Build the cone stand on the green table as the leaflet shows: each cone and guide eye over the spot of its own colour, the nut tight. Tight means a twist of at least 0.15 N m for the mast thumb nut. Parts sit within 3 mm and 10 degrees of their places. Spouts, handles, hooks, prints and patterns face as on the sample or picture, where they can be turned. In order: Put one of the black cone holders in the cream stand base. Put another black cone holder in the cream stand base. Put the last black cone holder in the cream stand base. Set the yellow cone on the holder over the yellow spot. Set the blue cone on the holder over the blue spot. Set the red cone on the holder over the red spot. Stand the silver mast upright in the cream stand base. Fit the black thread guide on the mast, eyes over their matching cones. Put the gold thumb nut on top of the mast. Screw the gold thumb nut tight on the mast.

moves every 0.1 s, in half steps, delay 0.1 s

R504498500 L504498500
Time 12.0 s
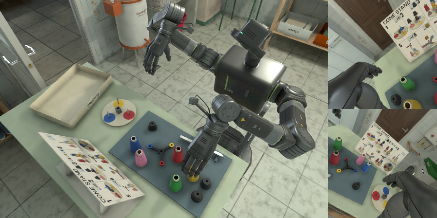C551 R494657435500600500435500424096t515488623i521606624m504606625r487607622l472604602e491655515 L525677333500600500565500576096t515512623i521394624m504394625r487393622l472396602e610665341

R504492500 L504492502
R505480503e491498488 L505480503e491500504
R507464504499500502500e485490481 L505462503499500502500e487494511
R505452503e488478480 L505450503e487480516
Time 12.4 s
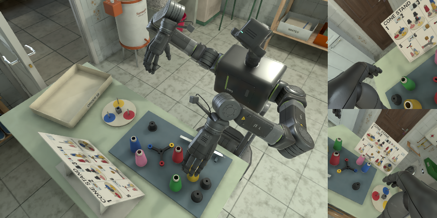C551 R494656436500600500435500424096t515488623i521606624m504606625r487607622l472604602e490655514 L525675333500600500565500576096t515512623i521394624m504394625r487393622l472396602e610665342

R505444503e492470477 L505442503e485472519
R504448502e494470481 L504450502e486472517
R503456499e497470489 L503456499e491470516
R503462499e498470492 L501462498e495470513
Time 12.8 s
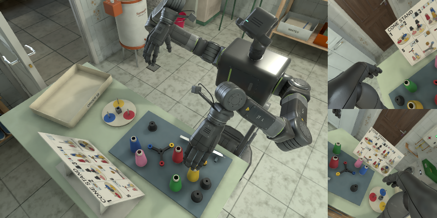C551 R495645436500600499435499424096t515488623i521606624m504606625r487607622l472604602e488649510 L525663334499600500565501576096t515512623i521394624m504394625r487393622l472396602e607660345

R504456497e499466493 L503456499e494466515
R503456499e499466493 L503458499e495468513
R503458499e498466495 L503460499e495468513
R503456499e499466493 L503458499e493466512
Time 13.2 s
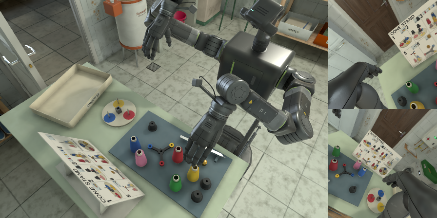C551 R495638436500600500435500424096t515488623i521606624m504606625r487607622l472604602e488642508 L525656333500600500565500576096t515512623i521394624m504394625r487393622l472396602e606653348

R503458499e499466493 L503460499e493468512
R503460499e499468493 L503462499e494470511
R503462499e498468492 L503462499e492470511
R503460499e498468490 L503460499e491468513
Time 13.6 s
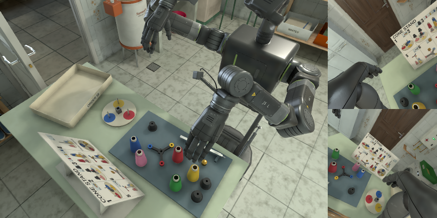C551 R494630436500600500435500424096t515488623i521606624m504606625r487607622l472604602e488635506 L525649333500600500565500576096t515512623i521394624m504394625r487393622l472396602e605647350

R503462499e497472489 L503464499e489474512
R501472498e496478491 L503474499e490484510
Re497490494 L503488499e489498508
hold
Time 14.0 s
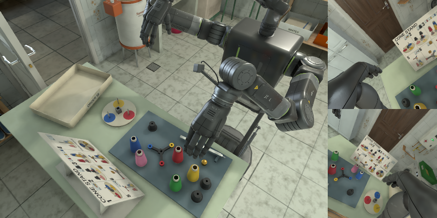C551 R494623436500600500435500424096t515488623i521606624m504606625r487607622l472604602e487630504 L525642333500600500565500576096t515512623i521394624m504394625r487393622l472396602e603642352

R504500500 L503502499501500498500
R504494500500500500500
hold
hold
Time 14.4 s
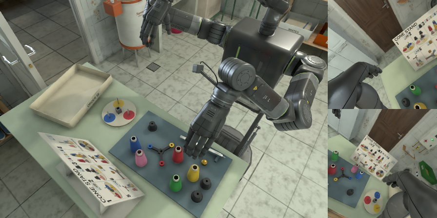C551 R494623435500600500435500424096t515488623i521606624m504606625r487607622l472604602e487630504 L525642333500600500565500576096t515512623i521394624m504394625r487393622l472396602e602642353

B500502505
B501508519
B501515536
B501519544
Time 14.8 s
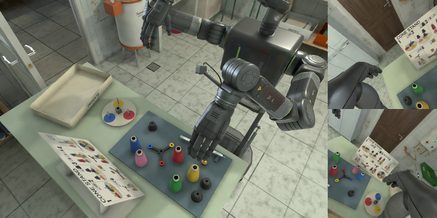C551 R495623431500600499437500422096t515488623i521606624m504606625r487607622l472604602e487630501 L529642330501600500563500578096t515512623i521394624m504394625r487393622l472396602e605642352

B500517537
B500509519
hold
hold
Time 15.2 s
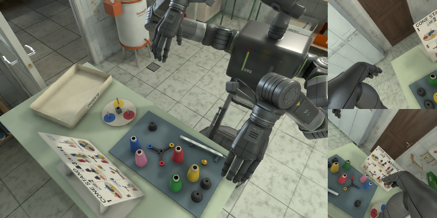C551 R506622415499600501444500417096t515488623i521606624m504606625r487607622l472604602e488629484 L548642316500600501555499583096t515512623i521394624m504394625r487393622l472396602e621642348

hold
hold
hold
hold
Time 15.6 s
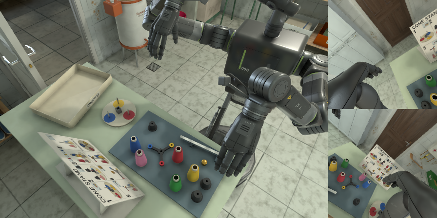C551 R502623418500600500444500417096t515488623i521606624m504606625r487607622l472604602e488630485 L544642320501600500556500583096t515512623i521394624m504394625r487393622l472396602e620642348

hold
hold
hold
hold
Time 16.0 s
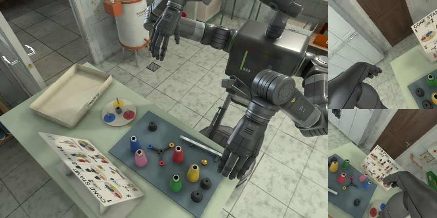C551 R503623417500600500444500417096t515488623i521606624m504606625r487607622l472604602e488630485 L546642319500600500556500583096t515512623i521394624m504394625r487393622l472396602e620642348

hold
Ri501500500r500494501l500499500
Ri502500500m501500500r500467498l502482507
Rm502500500r502439474l505451500
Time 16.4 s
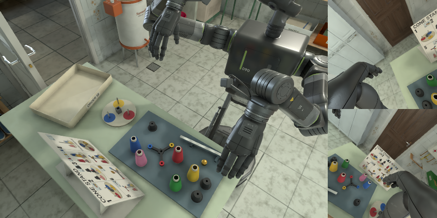C551 R503623417500600500444500417096t515488623i522605624m504606625r487602622l472603603e488630485 L545642319500600500556500583096t515512623i521394624m504394625r487393622l472396602e620642348

Ri502500500r502446453l507438474
Rr504471452l505458454
Rr502493474l503487462
Rr500499492l501500483
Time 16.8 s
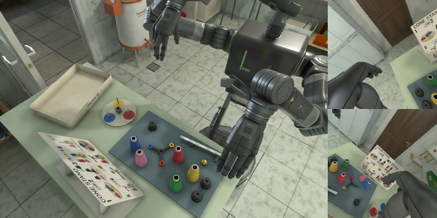C551 R503623417500600500444500417096t515488623i524605624m506606625r490540574l478538571e488630485 L545642319500600500556500583096t515512623i521394624m504394625r487393622l472396602e620642348

Rr500500495l501500494
Rr500501496l500500496
R507498497498500499500l500500498
R512500494496498495500l500500499
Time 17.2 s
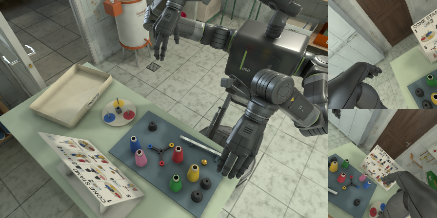C551 R503623417500600500444500417096t515488623i524605624m506606625r490540567l479539560e488630485 L545642319500600500556500583096t515512623i521394624m504394625r487393622l472396602e620642348

R516504487494498488500
R524506480491498482500
R530506475486498475500
R538506470483498469500e495518507
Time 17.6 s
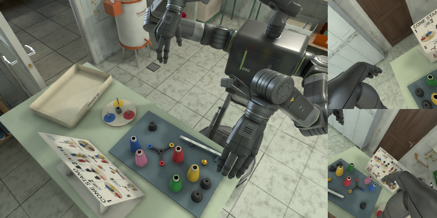C551 R506624414509599495445501416096t515488623i524605624m506606625r490540567l479539560e488631484 L545642319500600500556500583096t515512623i521394624m504394625r487393622l472396602e620642348

R546504469482498463500e496518509
R553502466482498456500e495520507
R558496465481498447500e494526508
R562488467479500439500
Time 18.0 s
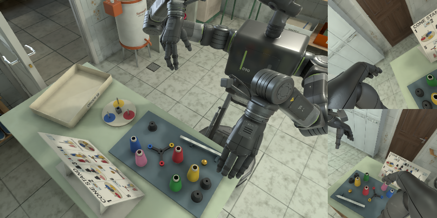C551 R516625407536592483447505415096t515488623i524605624m506606625r490540567l479539560e487634485 L545642319500600500556500583096t515512623i521394624m504394625r487393622l472396602e620642348

R567480471482502429500
R567470474484502421500
R562458477487504413500e497530515
R554444482490506405500
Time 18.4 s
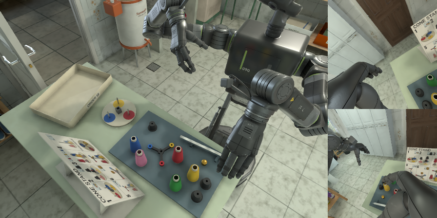C551 R530619400575561473453521414096t515488623i524605624m506606625r490540567l479539560e486641486 L545642319500600500556500583096t515512623i521394624m504394625r487393622l472396602e620642348

R541432487495506399500
R526424491501506391500
R505418493505506384500
R480416493509504379500
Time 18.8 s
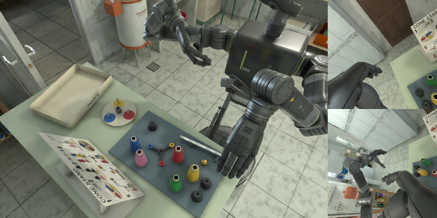C551 R538603397595496468473547416096t515488623i524605624m506606625r490540567l479539560e485647489 L545642319500600500556500583096t515512623i521394624m504394625r487393622l472396602e620642348

R454418492513504373500
R431428491517502371500
R412442490518498369500
R398464485519496367500
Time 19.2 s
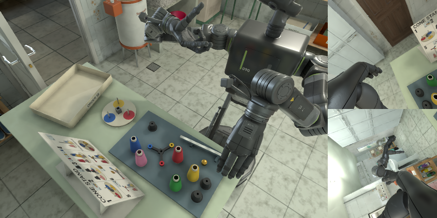C551 R526586396558428462521558421096t515488623i524605624m506606625r490540567l479539560e486653494 L545642319500600500556500583096t515512623i521394624m504394625r487393622l472396602e620642348

R388486483521494366500
R387512480519492367500
R391538478517492368500
R401562477516492372500e504528501
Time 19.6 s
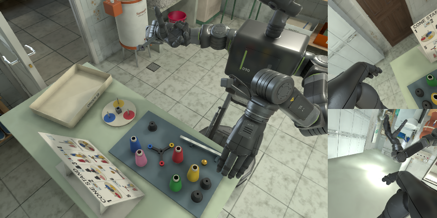C551 R500584392482415451567526430096t515488623i524605624m506606625r490540567l479539560e487658498 L545642319500600500556500583096t515512623i521394624m504394625r487393622l472396602e620642348

R414582477514492375500e503528502
R428596481510494378500e504526498
R441610483507496381500e504526498
R454622490508500384500
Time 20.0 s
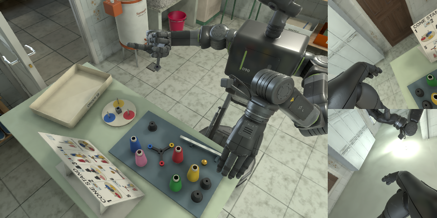C551 R480603387428461443569470434096t515488623i524605624m506606625r490540567l479539560e487664498 L545642319500600500556500583096t515512623i521394624m504394625r487393622l472396602e620642348

R466628496507504388500
R478632504506510394500e504524501
R488628511505514401500
R496628519506518407500
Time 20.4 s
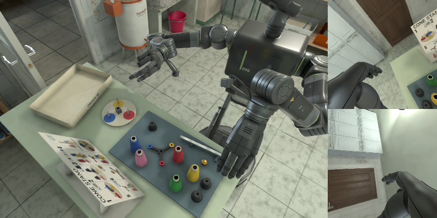C551 R473632386420524445528434430096t515488623i524605624m506606625r490540567l479539560e488669498 L545642319500600500556500583096t515512623i521394624m504394625r487393622l472396602e620642348

R506618523508520415500
R511612530508524422500
R514600532506526431500e505512503
R518590534508526440500
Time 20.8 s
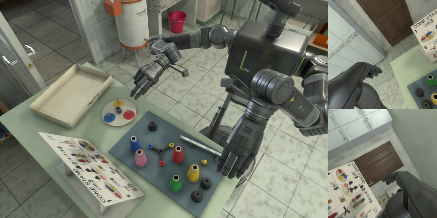C551 R474655391438564455484434427096t515488623i524605624m506606625r490540567l479539560e489674499 L545642319500600500556500583096t515512623i521394624m504394625r487393622l472396602e620642348

R522580535508526447500
R520568534509524455500
R520556531509522462500
R518544527507518469500
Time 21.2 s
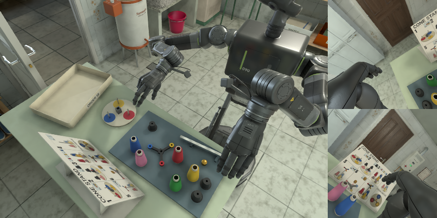C551 R478675399463588470445453431096t515488623i524605624m506606625r490540567l479539560e490676500 L545642319500600500556500583096t515512623i521394624m504394625r487393622l472396602e620642348

R517534521506516477500
R513526519504512483500
R511516512504508491500
hold
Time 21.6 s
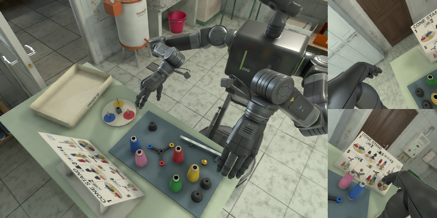C551 R481683403474593476432465436096t515488623i524605624m506606625r490540567l479539560e491677501 L545642319500600500556500583096t515512623i521394624m504394625r487393622l472396602e620642348

R504498501501500498500
hold
hold
hold
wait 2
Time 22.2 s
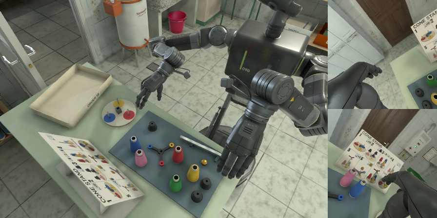C551 R482683404475594477431466436096t515488623i524605624m506606625r490540567l479539560e491677501 L545642319500600500556500583096t515512623i521394624m504394625r487393622l472396602e620642348

R504496501
R506494502
hold
R504496501
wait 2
R503512500502502497500t500505501i500492501m500495500
R501526498507502493500t500510501i500486501m500489500
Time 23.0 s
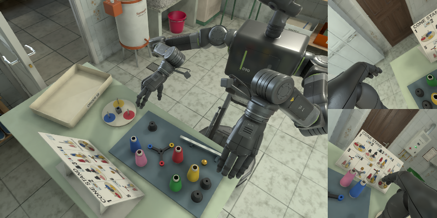C551 R482683404475594477431466436096t515488623i524605624m506606625r490540567l479539560e491677501 L545642319500600500556500583096t515512623i521394624m504394625r487393622l472396602e620642348

R501538498510502490500t500511501i500486500m500488500
R501538498509500491500t500513500i500489500m500488500
R503538500509500491500t500512500i500488500m500488500
R502538501509502491500t500512500i500489500m500488500
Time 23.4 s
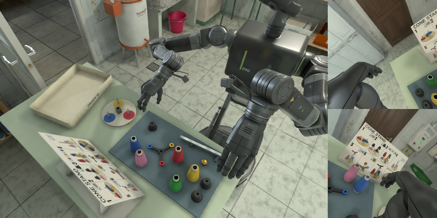C551 R482689404480596482429473435075t515501624i524589625m506593625r490540567l479539560e491679500 L545642319500600500556500583096t515512623i521394624m504394625r487393622l472396602e620642348

R502536501509502491500t500511500i500495500m500488500
R503536500507502493500t500504500i500497500m500495500
R501536498507500493500t500503500i500498500m500496500
R501538498507500493500
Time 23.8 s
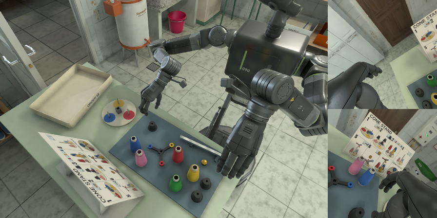C551 R482698404486598488427482435051t515514624i524579625m506579625r490540567l479539560e492682499 L545642319500600500556500583096t515512623i521394624m504394625r487393622l472396602e620642348

R501538498507502493500t500512499i499494500m500493499r500500498l500500498
R503538500506502492500t500501500i500499500m500499500r500500499l501500500
R503536500506502492500t500499500i500501500
R500536500507500493500r500500501l500500501
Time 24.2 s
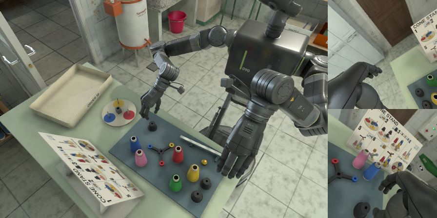C551 R482706403492599493425489434040t515520624i523575625m506575625r490540565l479539559e493684498 L545642319500600500556500583096t515512623i521394624m504394625r487393622l472396602e620642348

R501536498507500493500
R500538500507502493500
R503538500505502493500
R503536500505500493500
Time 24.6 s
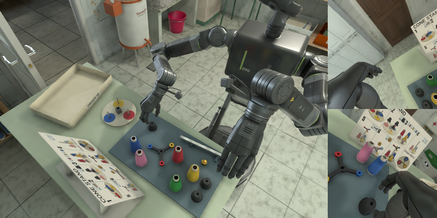C551 R482714403497600498424496435046t515516624i524577625m506577625r490540566l479539560e494687497 L545642319500600500556500583096t515512623i521394624m504394625r487393622l472396602e620642348

R503520500
R502506501
hold
hold
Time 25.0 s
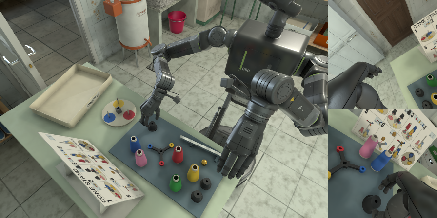C551 R482719403500600500424500435046t515516624i524577625m506577625r490540566l479539560e495688497 L545642319500600500556500583096t515512623i521394624m504394625r487393622l472396602e620642348

hold
R502512501
R502528501
R504536501
R504532501
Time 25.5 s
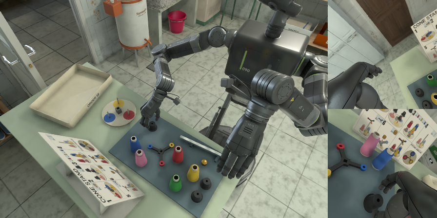C551 R482723404500600500424500435046t515516624i524577625m506577625r490540566l479539560e495689498 L545642319500600500556500583096t515512623i521394624m504394625r487393622l472396602e620642348

R503522500
R502512501
R503502500
hold
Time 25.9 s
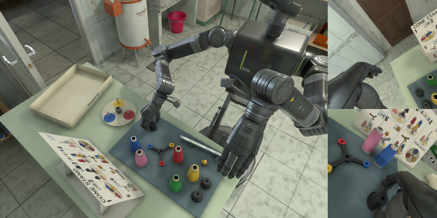C551 R482727404500600500424500435046t515516624i524577625m506577625r490540566l479539560e496691498 L545642319500600500556500583096t515512623i521394624m504394625r487393622l472396602e620642348

hold
R502498501502502501500t500506500i500495500m500495500e497494498
hold
Ri500495500m500495500
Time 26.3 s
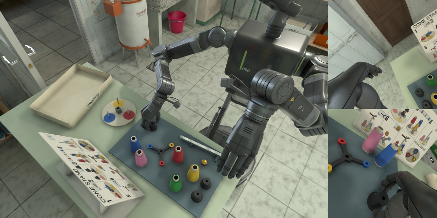C551 R482728404500600500424500435041t515519624i524575625m506574625r490540566l479539560e496691498 L545642319500600500556500583096t515512623i521394624m504394625r487393622l472396602e620642348

Rt500504500i500495500m501495500
Rt500504500i500495500m501495500
R504496501t500504500i500495500m500495500
Rt500499500i500497500m500497500
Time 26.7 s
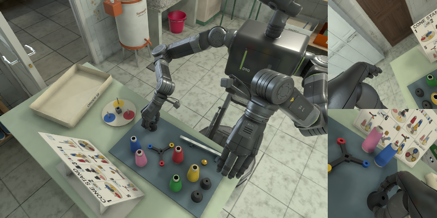C551 R482728404500600501424500435031t515523625i524569626m507568626r490540566l479539560e496690498 L545642319500600500556500583096t515512623i521394624m504394625r487393622l472396602e620642348

R503494500t500508498i499497499m500497498r500500499l500500499
R503482500t501517496i499494498m500494497r500500497l501500497
R499466502t502523493i499491497m499491496
R482450515t502521494i499490497r500500497l501501497
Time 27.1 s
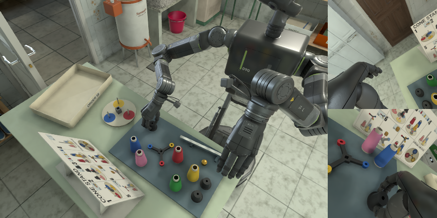C551 R482726403500600500424500435028t515525624i524568625m507567625r490540564l479539558e496690498 L545642319500600500556500583096t515512623i521394624m504394625r487393622l472396602e620642348

R462438527i499489497m499490496r500500497l501500497
R439438543m500490497l500500498
R425446552r500500497l500500498
R417456557
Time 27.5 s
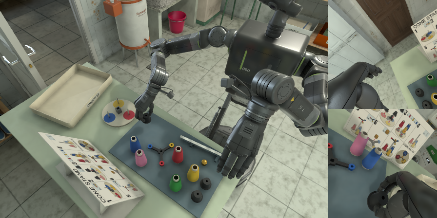C551 R475716408500600500424500435027t515525624i524568625m506567625r491540561l479539555e493683502 L545642319500600500556500583096t515512623i521394624m504394625r487393622l472396602e620642348

R414462557r499500497l500501498
R414472557
R419484556
R444508539r500501499l500501498
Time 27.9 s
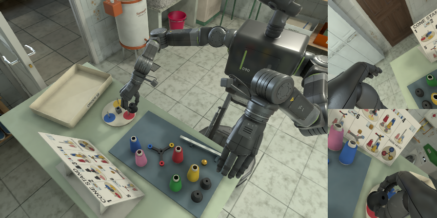C551 R455708421500600501424500435027t515525624i524568625m506567625r490540558l479540553e493672512 L545642319500600500556500583096t515512623i521394624m504394625r487393622l472396602e620642348

R473526521
R493524507
Rr500501499l500501500
R503498500499500502500
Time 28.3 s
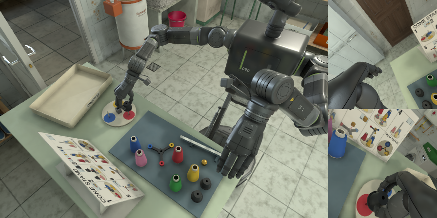C551 R449712425500600501424500435027t515525624i524568625m506567625r490541557l478541551e494669515 L545642319500600500556500583096t515512623i521394624m504394625r487393622l472396602e620642348

hold
Rr500502499
hold
R502500501
R503506502499500502500
